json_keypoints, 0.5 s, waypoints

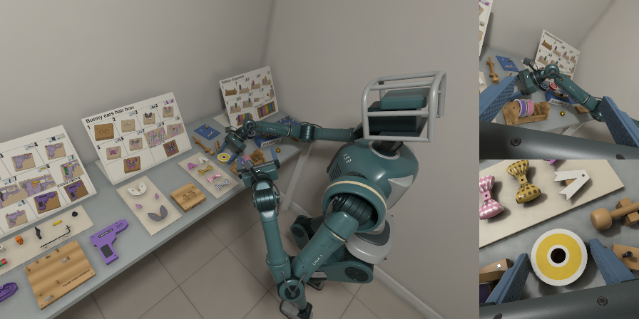R 641 2 20, 26 56 -79, 91 -41 0, 77. L 400 202 302, 57 -82 -7, -74 -55 39, 110. Base. Camera 157 850 894, 32 -67 -67, -85 -51 11
{"right": {"points": [610.7, -65.3, 114.1, 597.3, 22.4, 19.9, 685.6, -17.7, 19.9]}, "left": {"points": [331.2, 299.8, 310.8, 351.9, 166.0, 327.9, 447.7, 237.5, 276.8]}, "base": [0.0, 0.0, 0.000]}

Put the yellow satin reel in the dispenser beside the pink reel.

{"right": {"points": [611.5, -65.3, 112.9, 605.6, 19.1, 18.7, 679.3, -14.5, 18.7]}}
